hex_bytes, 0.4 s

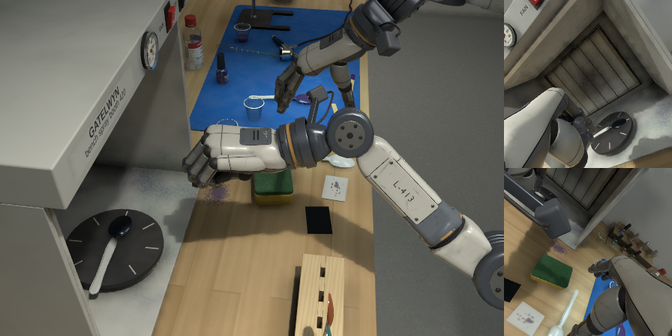R 105 496 716, 0 100 0, -99 0 15, 96, tips 15 -12 123, 21 106 124, 4 106 125, -13 107 122, -28 104 102. L -78 493 531, -58 82 0, 82 58 -1, 0, tips 22 -44 80, 18 -47 124, 6 -44 74, -10 -40 66, -22 -39 60. Camera 623, 0 66 75, 100 1 0

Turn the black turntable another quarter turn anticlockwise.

8008008008008008000008008008008008008008008008008008008008008008007E888D74F800800800FFF800800800800800800800800800800800800800800800
